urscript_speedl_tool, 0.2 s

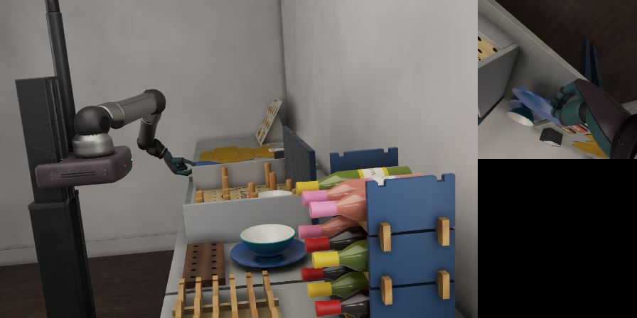R -245 449 2234, 100 6 5, -5 100 -1, 2, tips 15 42 124, 23 58 124, 6 59 123, -10 43 56, -22 42 51. Base. Camera 556, -2 19 98, 100 8 0

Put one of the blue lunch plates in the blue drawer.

speedl(in_tool([0.001, -0.147, 0.004, 0.20, 0.00, -0.02]), a=5)
rq_move(255)
set_thumb([-0.004, 0.007, 0.000])
set_index([0.001, 0.008, 0.004])
set_middle([0.000, 0.000, 0.000])
set_ring([0.000, 0.000, 0.000])
set_little([0.000, 0.000, 0.000])
set_base([0.000, 0.000, 0.00])
